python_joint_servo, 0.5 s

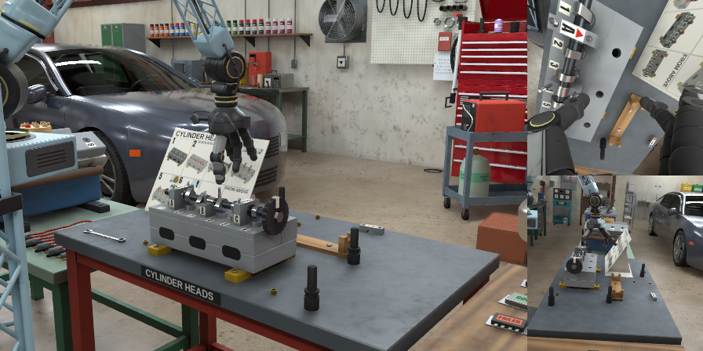R joints 52 30 19 121 -13 28 -30, 523 -321 214, 7 2 -100, 99 9 7, 87, tips 0 -57 176, 30 115 165, 0 54 178, -30 121 160. Torso joints 609. Camera -809 -1011 524, 89 39 -21, 40 -92 0
arm.servo_j([0.905, 0.526, 0.323, 2.104, -0.220, 0.497, -0.524])
arm.gripper.move(0.087)
arm.move_thumb(0.000, -0.057, 0.176)
arm.move_index(0.030, 0.115, 0.165)
arm.move_middle(0.000, 0.054, 0.178)
arm.move_ring(-0.030, 0.121, 0.160)
torso.move(0.609)

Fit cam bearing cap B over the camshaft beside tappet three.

arm.servo_j([1.014, 0.688, 0.430, 1.810, -0.358, 0.597, -0.862])
arm.gripper.move(0.089)
arm.move_thumb(0.000, -0.058, 0.176)
arm.move_index(0.030, 0.124, 0.157)
arm.move_middle(0.000, 0.055, 0.178)
arm.move_ring(-0.030, 0.125, 0.157)
